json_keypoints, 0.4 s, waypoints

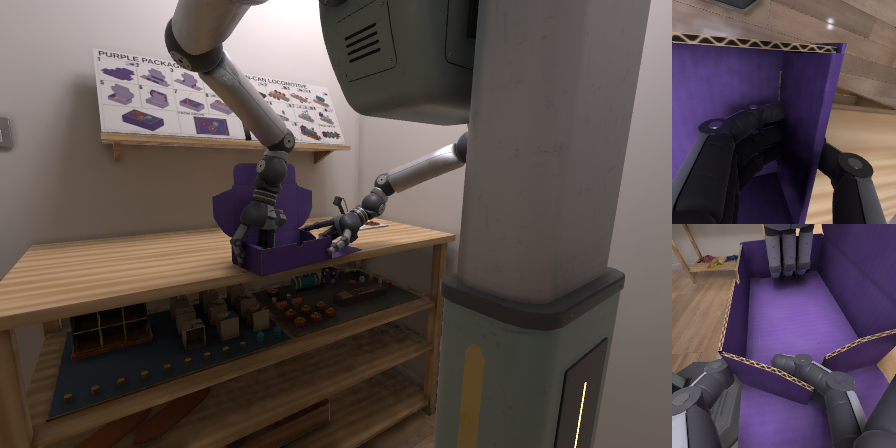R 491 -91 829, -5 90 -44, 100 6 1, 32, tips 0 -54 146, 23 104 127, 0 -4 137, -23 4 135. L 490 123 822, -5 32 -95, -13 94 33, 5, tips 0 15 145, 23 -8 144, 0 -8 144, -23 -8 144. Base. Camera -278 398 1059, 80 -57 -18, -58 -82 1
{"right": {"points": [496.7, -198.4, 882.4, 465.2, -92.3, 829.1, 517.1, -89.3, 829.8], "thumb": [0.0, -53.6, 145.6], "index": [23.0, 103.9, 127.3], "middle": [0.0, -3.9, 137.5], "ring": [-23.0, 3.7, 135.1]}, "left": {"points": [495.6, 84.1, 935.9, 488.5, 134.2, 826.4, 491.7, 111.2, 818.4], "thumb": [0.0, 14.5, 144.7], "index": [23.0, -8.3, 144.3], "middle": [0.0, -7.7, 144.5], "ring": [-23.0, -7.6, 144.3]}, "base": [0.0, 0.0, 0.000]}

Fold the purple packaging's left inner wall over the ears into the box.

{"right": {"points": [496.0, -200.5, 872.4, 472.3, -94.5, 818.0, 509.0, -92.5, 818.5], "thumb": [0.0, -40.4, 146.3], "index": [23.0, 96.4, 133.6], "middle": [0.0, -3.6, 137.6], "ring": [-23.0, 1.3, 135.5]}, "left": {"points": [489.5, 126.0, 941.7, 487.1, 138.1, 821.9, 489.8, 118.3, 821.5], "thumb": [0.0, 0.6, 139.5], "index": [23.0, -3.8, 143.5], "middle": [0.0, -2.2, 143.2], "ring": [-23.0, -2.5, 143.4]}, "base": [-0.1, 0.1, 0.000]}
